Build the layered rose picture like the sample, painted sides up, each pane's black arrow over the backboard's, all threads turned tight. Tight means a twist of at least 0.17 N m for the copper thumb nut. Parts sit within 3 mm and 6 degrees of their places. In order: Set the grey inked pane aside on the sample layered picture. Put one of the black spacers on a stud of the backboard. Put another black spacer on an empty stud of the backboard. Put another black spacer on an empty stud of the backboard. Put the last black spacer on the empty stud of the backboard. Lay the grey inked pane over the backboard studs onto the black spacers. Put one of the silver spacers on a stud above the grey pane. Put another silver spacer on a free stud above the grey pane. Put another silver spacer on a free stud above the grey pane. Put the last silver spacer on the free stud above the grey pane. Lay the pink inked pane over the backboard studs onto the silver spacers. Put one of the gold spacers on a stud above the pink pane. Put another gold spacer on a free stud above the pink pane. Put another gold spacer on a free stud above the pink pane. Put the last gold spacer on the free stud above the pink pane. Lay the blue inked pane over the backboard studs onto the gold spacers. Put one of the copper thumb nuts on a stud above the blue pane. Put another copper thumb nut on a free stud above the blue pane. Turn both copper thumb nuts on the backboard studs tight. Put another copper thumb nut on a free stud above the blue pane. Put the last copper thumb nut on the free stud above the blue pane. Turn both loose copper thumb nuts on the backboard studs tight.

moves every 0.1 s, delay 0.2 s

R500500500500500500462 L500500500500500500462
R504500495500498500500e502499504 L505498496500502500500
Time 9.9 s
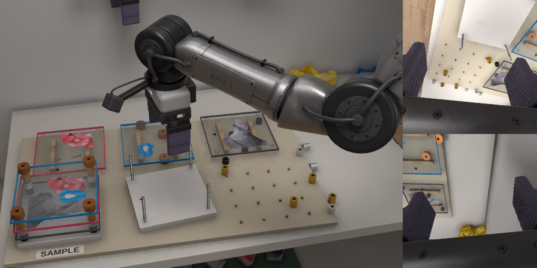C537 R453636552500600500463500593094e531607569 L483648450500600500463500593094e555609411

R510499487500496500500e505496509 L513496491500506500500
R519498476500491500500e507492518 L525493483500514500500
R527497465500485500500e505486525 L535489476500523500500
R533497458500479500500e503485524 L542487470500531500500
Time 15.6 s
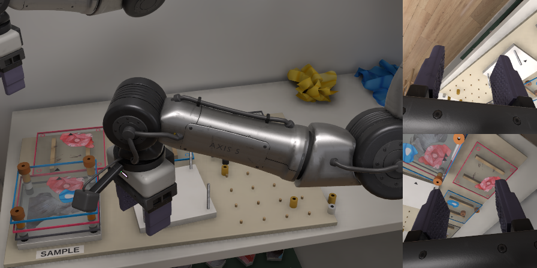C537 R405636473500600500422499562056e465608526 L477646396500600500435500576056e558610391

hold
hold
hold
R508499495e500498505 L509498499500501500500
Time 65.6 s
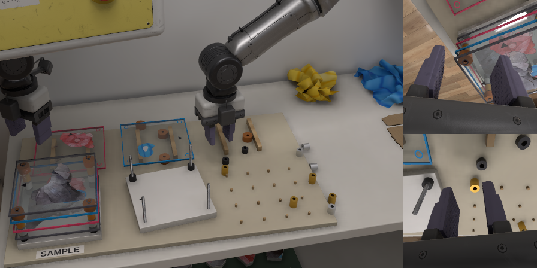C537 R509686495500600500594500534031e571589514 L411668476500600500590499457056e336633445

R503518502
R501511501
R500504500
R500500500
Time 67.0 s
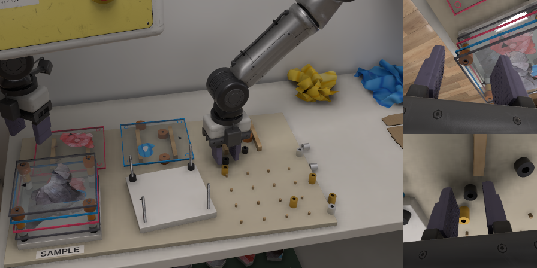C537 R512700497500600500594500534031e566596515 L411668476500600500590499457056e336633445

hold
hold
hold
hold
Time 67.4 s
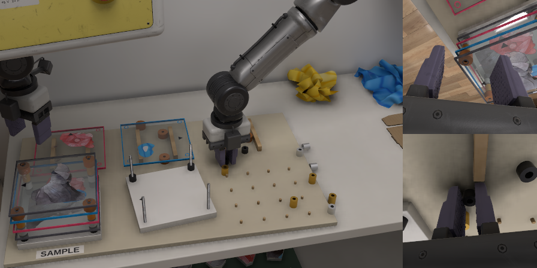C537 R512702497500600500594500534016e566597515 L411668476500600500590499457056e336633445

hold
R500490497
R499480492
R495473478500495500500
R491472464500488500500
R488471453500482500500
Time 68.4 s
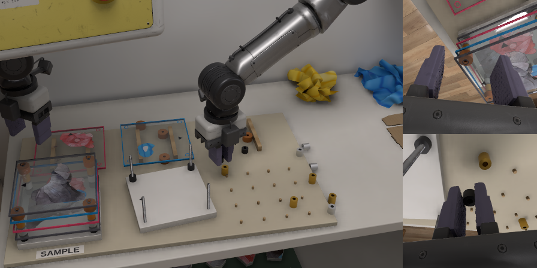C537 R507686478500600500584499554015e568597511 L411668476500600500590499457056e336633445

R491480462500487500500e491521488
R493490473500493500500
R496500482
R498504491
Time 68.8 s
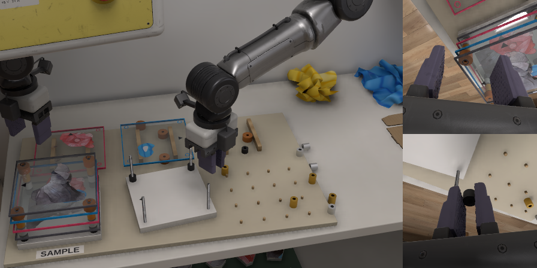C537 R503676460500600500567500574015e565605507 L411668476500600500590499457056e336633445

hold
hold
hold
hold
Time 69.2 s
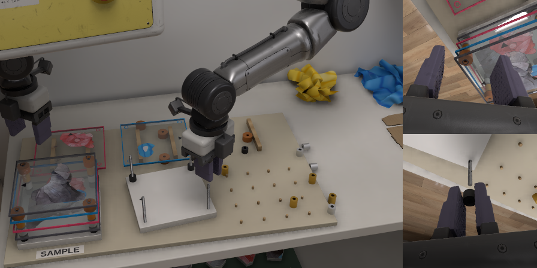C537 R501676455500600500565500576015e563609505 L411668476500600500590499457056e336633445

R501505500
R501510500
R501510499
R500508499
R500506500
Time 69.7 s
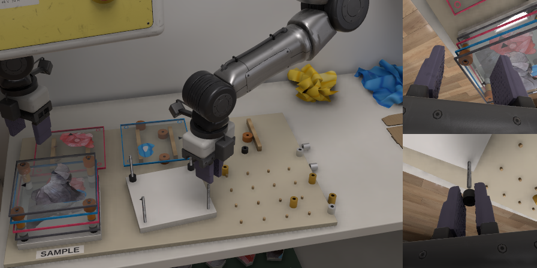C537 R502678455500600500565500576015e563609505 L411668476500600500590499457056e336633445

R500507500
R500512500
R500518500
R500527500
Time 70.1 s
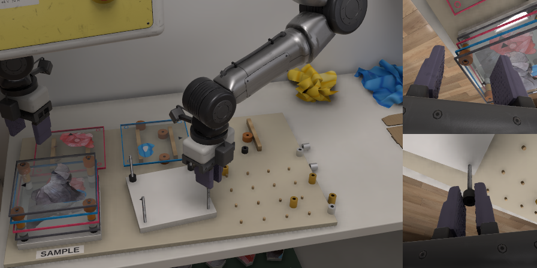C537 R502681455500600500565500576015e562610504 L411668476500600500590499457056e336633445

R500532500e489512501
R500531500
R500523500500500500513
R501513500500500500500
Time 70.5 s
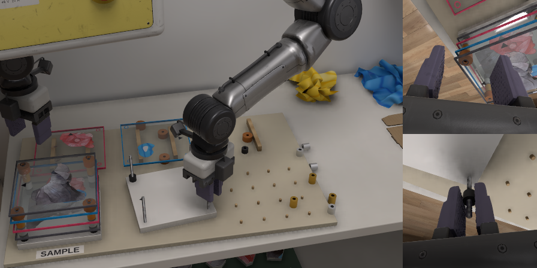C537 R502691455500600500565500576015e559614504 L411668476500600500590499457056e336633445

R500505500
hold
R500500500
hold
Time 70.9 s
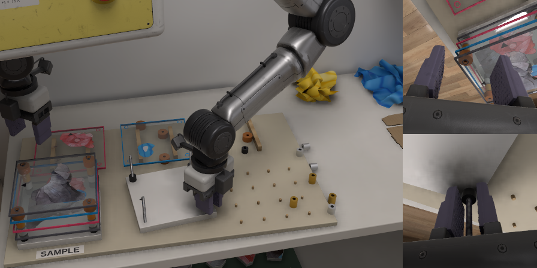C537 R502697455500600500565500576028e557616504 L411668476500600500590499457056e336633445

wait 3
R500491500
R500480500
R500466500
R501458502500499500503e512485504
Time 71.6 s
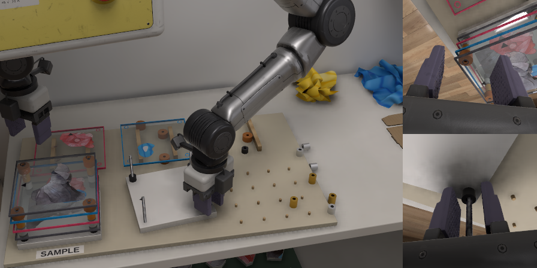C537 R502696455500600500565500576028e557616504 L411668476500600500590499457056e336633445

R504456510500498500500e515477510
R509463522500496500500e517469514
R514482535500490500500
R518502543500485500500
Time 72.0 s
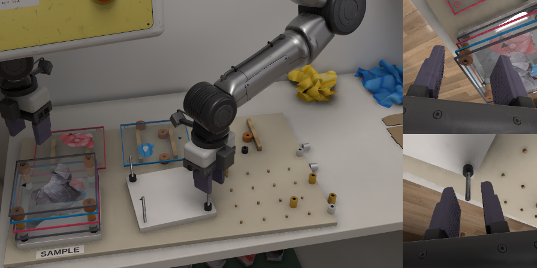C537 R502681456500600500564500577031e563609506 L411668476500600500590499457056e336633445

R519514548501481500500
R520518548501479500500
R520518548500477500500
R520518547500478500500
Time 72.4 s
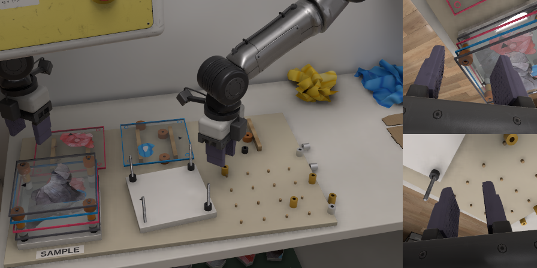C537 R509678472500600500549500587031e569594513 L411668476500600500590499457056e336633445

R519517547500479500500
R519517545500482500500e500483512
R516515540500486500500e499488509
R513513533500491500500e501493503
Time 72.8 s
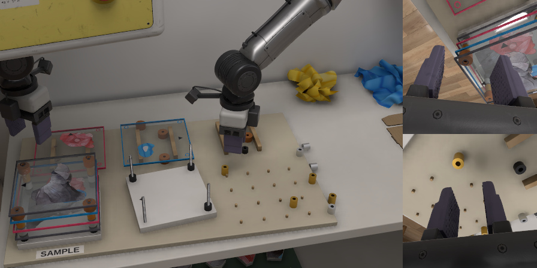C537 R518687494500600500517500599031e571583518 L411668476500600500590499457056e336633445

R510512521e501499499
R506512514
R502508507
hold
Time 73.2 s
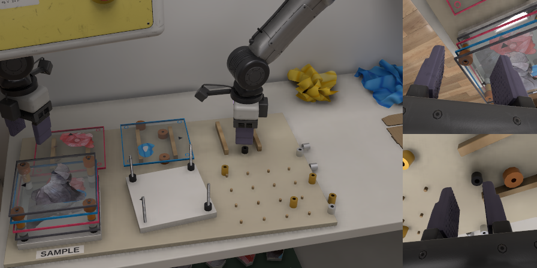C537 R523692505500600500506500600031e571581519 L411668476500600500590499457056e336633445

hold
hold
hold
R501507499
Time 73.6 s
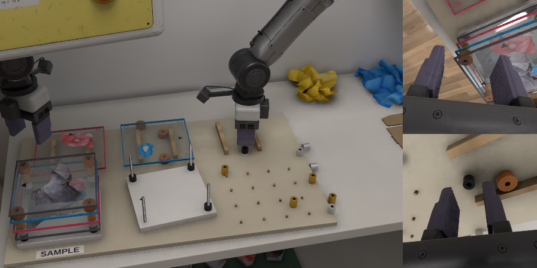C537 R523694507500600500506500600031e571582520 L411668476500600500590499457056e336633445

R501515498
R500519498
R499517499500499500469
R500511500
R500505501
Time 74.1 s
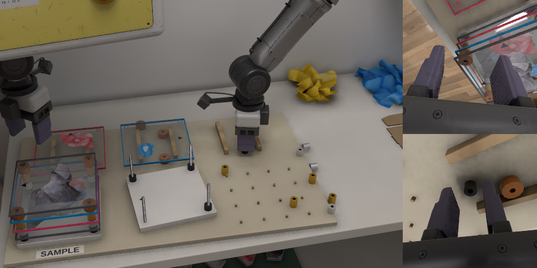C537 R524698506500600500506500600031e569586520 L411668476500600500590499457056e336633445

hold
R500500500
hold
hold
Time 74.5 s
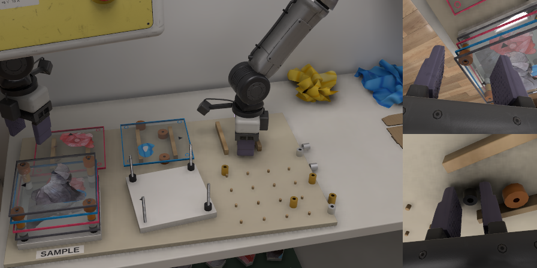C537 R524701507500600500505500600016e568588521 L411668476500600500590499457056e336633445

hold
hold
R498491498
R494481493500501500500
R484478481500503500500
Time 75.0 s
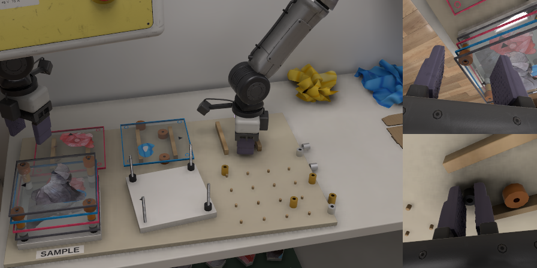C537 R524701506500600500505500600014e568588521 L411668476500600500590499457056e336633445

R472481468500506500500
R464483459500508500500
R462483457500510500500e488526498
R463483458500512500500e484531497
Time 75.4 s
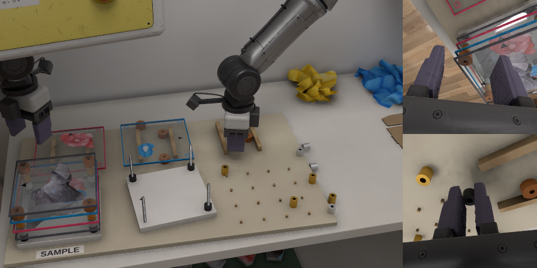C537 R516693497500600500511500599014e569587519 L411668476500600500590499457056e336633445

R463484457500513500500e482535494
R463484457500514500500e479539490
R462484456500514500500e476542486
R462483457500513500500e473544482
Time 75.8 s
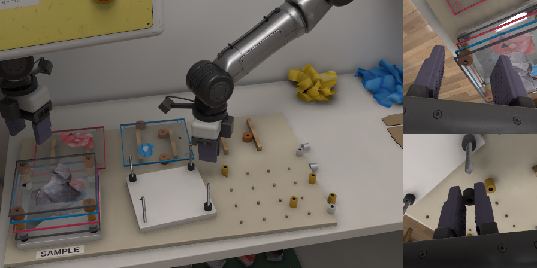C537 R500686480500600500527500596014e563599517 L411668476500600500590499457056e336633445

R462483457500513500500e470545476
R463484457500512500500e468545472
R464484458500510500500e466543468
R467486462500508500500e467537468
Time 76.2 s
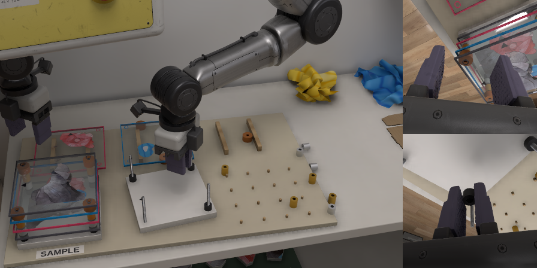C537 R485679463500600500545500589014e552617510 L411668476500600500590499457056e336633445

R473489469500506500500e471528472
R481498478
R488505486
R494506494
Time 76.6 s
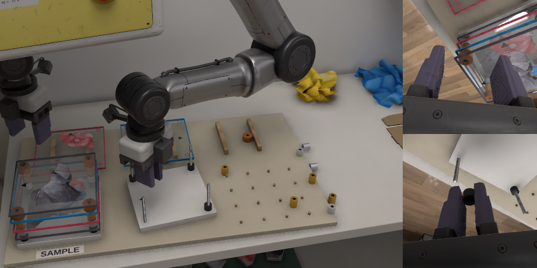C537 R471674447500600500555500584014e537634496 L411668476500600500590499457056e336633445

hold
hold
R501500500
hold
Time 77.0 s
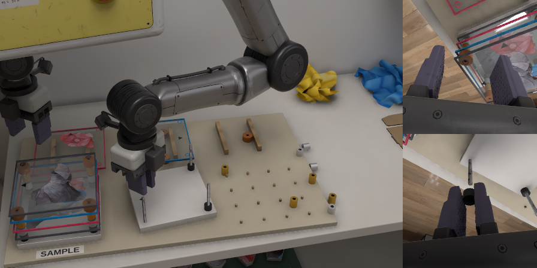C537 R470676446500600500555500584014e535635494 L411668476500600500590499457056e336633445

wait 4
R500505500
R500509501
R500510501
R500508500
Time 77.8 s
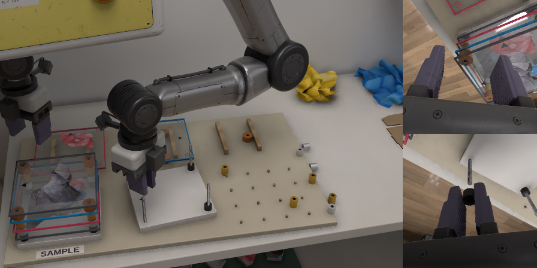C537 R470676446500600500555500584014e535635494 L411668476500600500590499457056e336633445

R500506500
R500507500
R500512500
R500518500
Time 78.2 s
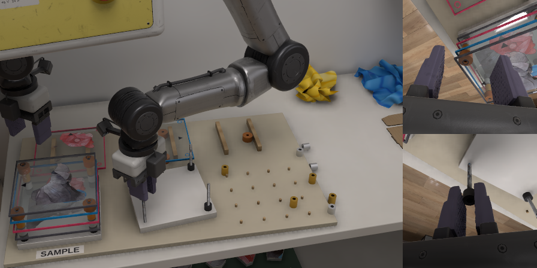C537 R470680446500600500555500584014e535635494 L411668476500600500590499457056e336633445

R500527500e497501502
R500533500e496502503
R500531500e496502501
R500523499500500501514e497501499
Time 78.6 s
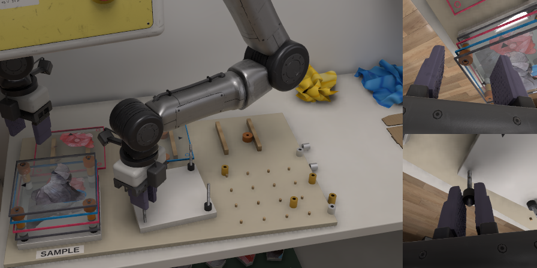C537 R470687446501600500555500584014e535635495 L411668476500600500590499457056e336633445

R500513499
hold
hold
hold
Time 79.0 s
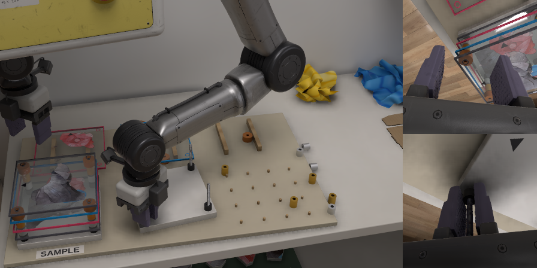C537 R470697446500600500554500584014e534636495 L411668476500600500590499457056e336633445

R500500500
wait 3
R500491500 L500502492499496498500
R499481501 L501504483499490496500
R497469501 L501505474498481492500
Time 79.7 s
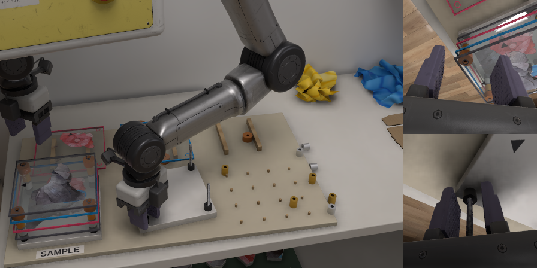C537 R470697446500600500554500584028e534636495 L411668476500600500590499457056e336633445

R494462502499502500528 L501506470497475489500
R484463505497511502500e497502499 L501507468497471487500
R474470508494521504500e496503497 L502507469499471487500
R469480510493528506500e497503493 L501506471500475489500
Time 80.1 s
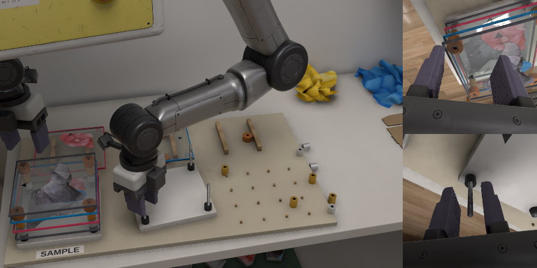C537 R469686446499600500555501583028e535635495 L411670467511599498597489479056e334632432

R469487510493531508500e501502488 L500506473501481492500
R469492510494533509500e502503486 L501508479501490495500
R468493512495532510500 L501510486
R467493513496529509500 L500507494
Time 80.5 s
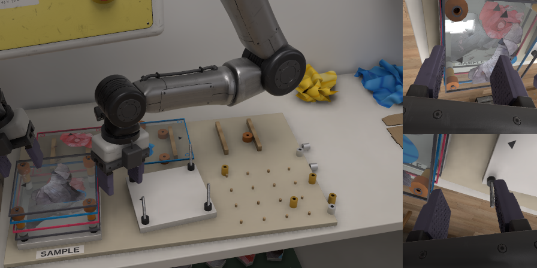C537 R456676450488599492583514554056e534636490 L412673454527596504595473516056e329625410

R469494512498524508500 L499503497
R475499509499514505500
R483504507 L500500500
hold
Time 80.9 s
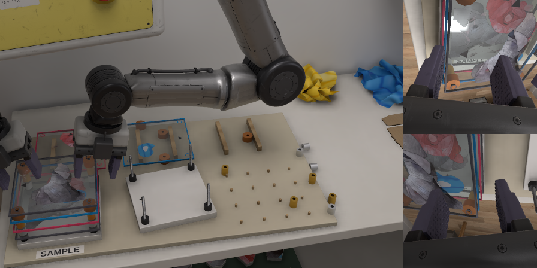C537 R445674455475597494594526521056e532638485 L412675451528596505595472516056e328624409

hold
R500500499500500500500
R500500500
R500501500 L500501500
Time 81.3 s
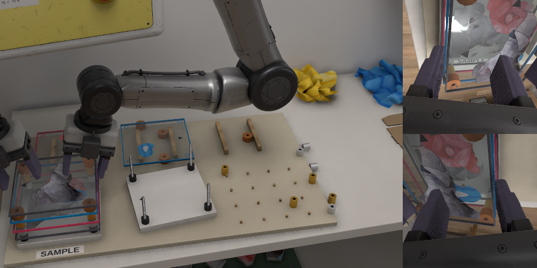C537 R440675457473596495595527517056e530639485 L412675451528596505595472516056e328625409

R501506500 L500506501
R500512500e500500503 L500512501
R498513500e498500503 L501513501
R496510500e497501502 L503510501
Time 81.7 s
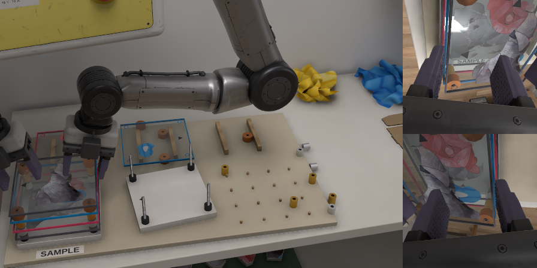C537 R440676456473596495595527517056e530639485 L412676451528596505595472516056e329625409

R495505498 L506505500
R495501498 L506501500
R498493499 L506493501
R503488501 L509487502500499500500
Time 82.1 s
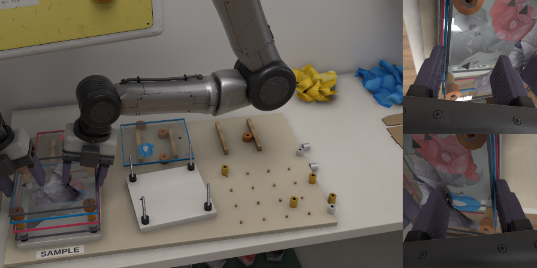C537 R439680456473596495595527517056e529640485 L413680452528596505595472516056e330626409

R515489505500499501500 L521488505
R528494508 L534494507500498499500e529521509
R540497511500498501500 L545498509500498499500
R545498512500497501500e543472518 L550498510500497499500
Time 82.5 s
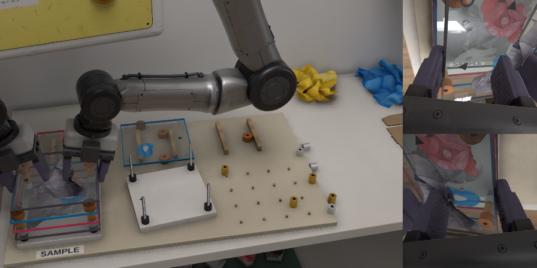C537 R443677457474596495595527517058e534637487 L418677453526596505595473517058e337631410

R546499512500496501500e544467520 L552498510500497499500
R546499513500496501500e543463518 L552499511500496499500
R546499512500496501500e542460516 L551499511500496499500
R546499512500497501500 L552498510500496499500
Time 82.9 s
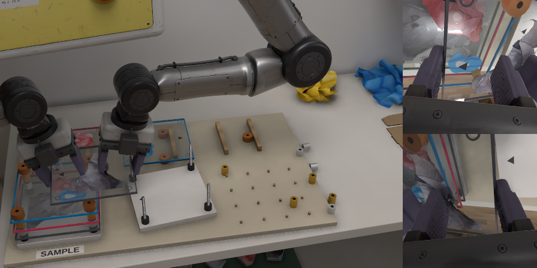C537 R459676461474596494594527521058e548628492 L434676456526596506594473521058e351639413

R545499512500497501500 L551498510500497499500
R543498511500497501500 L549498510500497498500
R537499509 L542499509e539505512
R530500507500499501500 L534500507500499499500e531503511
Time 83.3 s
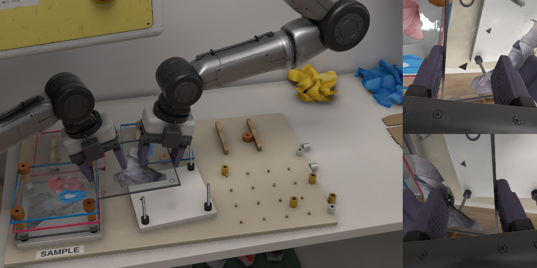C537 R478676466474596493593527525058e564611498 L454676460525596507593474525058e372645417

R519505505 L524505505e521502508
R511509502 L515509503
R503508500 L507507502
hold
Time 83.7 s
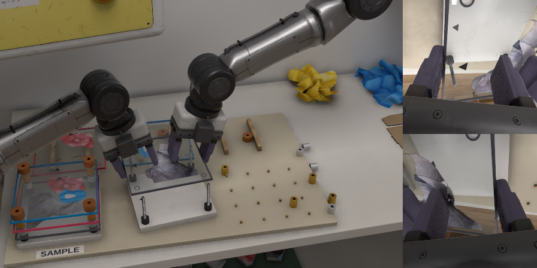C537 R492677470475596493593526527057e572598500 L467677463526596508593473527058e385646421

hold
hold
hold
hold
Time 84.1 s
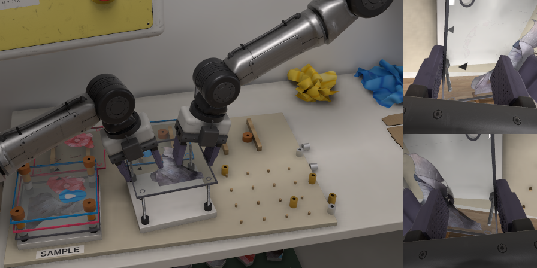C537 R493679470475596493593526527057e573598500 L469679463526596507593473527057e386646421

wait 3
R497502500500499501500 L502503500501499499500
R497506500 L502507500501499498500
R496509499 L501510500
R496511499 L501511500
R497514499 L502514501
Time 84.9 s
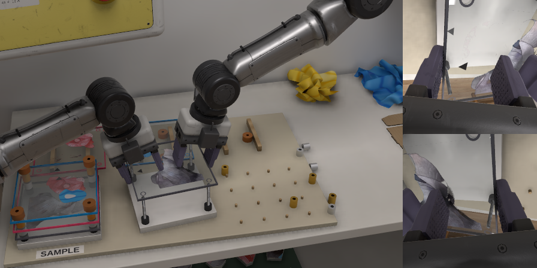C537 R493682470475596493592526528058e572599500 L469682463527596508592472528058e385646421

R498517499 L503517501
R497520499 L502520501
R497522499e491513501 L502522501
R497521499e491512502 L502521500
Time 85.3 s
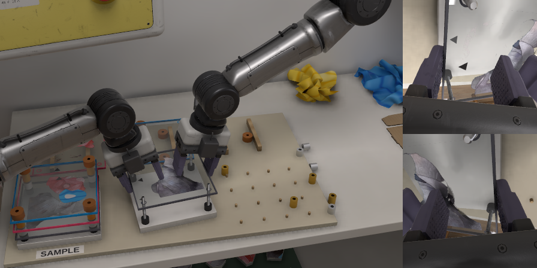C537 R493687470475596493592526528058e571601499 L469688463527596508592472527058e385646420

R498517500e493509500 L501517501
R502510501e498503499 L498509499
R505504502e502497500 L494503498
R505500502
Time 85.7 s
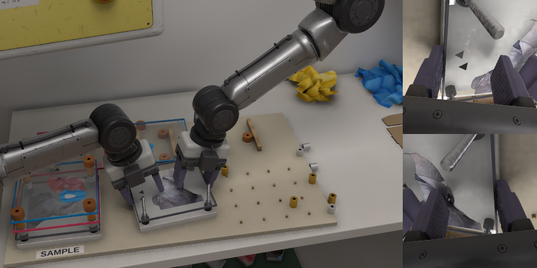C537 R493695470474596493592527528057e568605499 L469696463527596508592472527057e384646421

hold
hold
R502491501 L499491500
R506483503500500499474 L499480500e498500501
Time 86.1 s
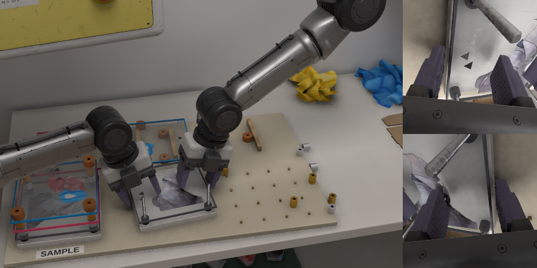C537 R494695471474596492592527528056e569604499 L467696462527596508592471527056e383646420

R521482511500499498500 L497467501e497500501
R535489520501499497500 L491460503e495500501
R546496527502499495500 L477461506499505502500e485500506
R549500528502499494500 L463469509499511505500e475500515
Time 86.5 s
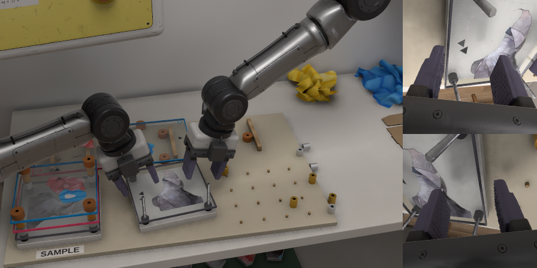C537 R500690473476597492592525529049e572599501 L466686462527596508592471527056e382646420

R550502529502499493500 L451480512499518508500
R550502529502499492500 L447487513499523509500
R551502528503499492500 L445491513499526510500
R550502528503499492500 L445491514500527511500
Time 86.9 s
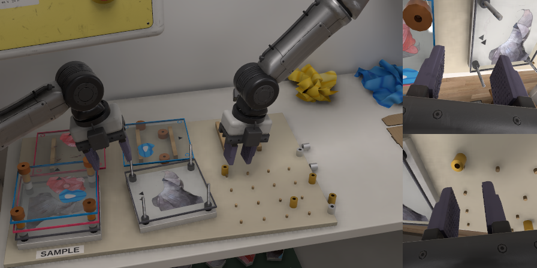C537 R520690485484599495594517530030e578584504 L451675466521598503597478511056e373646425

R551502528503499492500 L445491514501527511500
R549502528503499493500 L446491514502525510500e455484529
R544502525502499494500 L450492513502521508500
R536502521501499496500 L457492512502515506500
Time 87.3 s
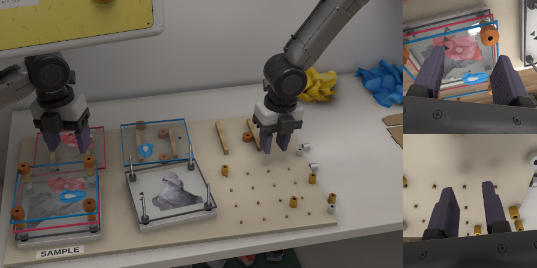C537 R541690496495600499595505532030e580573505 L429671472508600499596492474056e356643437

R526504515 L468494508501508503500
R517507509 L478497506
R508506504 L489499503
L496500501
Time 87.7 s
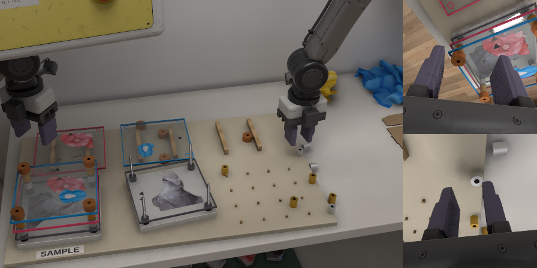C537 R554692504500600500594500533030e581568505 L413668476501600500590500457056e340636443

hold
hold
R500508499
R500516498
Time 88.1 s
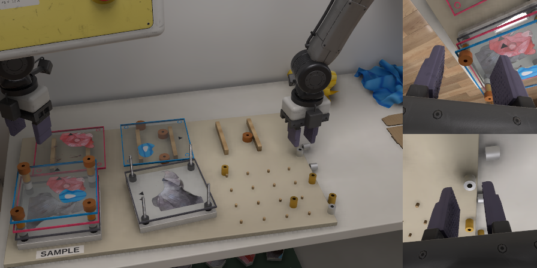C537 R555693504500600500594500533030e581569505 L411668476501600500590499457056e338634443

R500520498
R500518499500500500470
R500511500
R500505500
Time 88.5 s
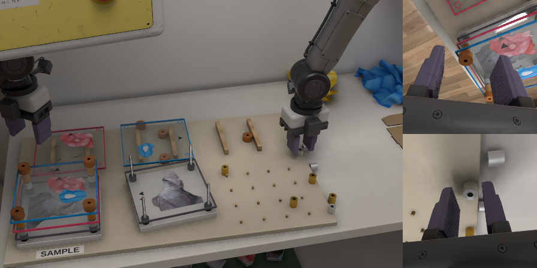C537 R555699504500600500594500533030e580574505 L411668476500600500590500457056e338634443

hold
hold
hold
hold
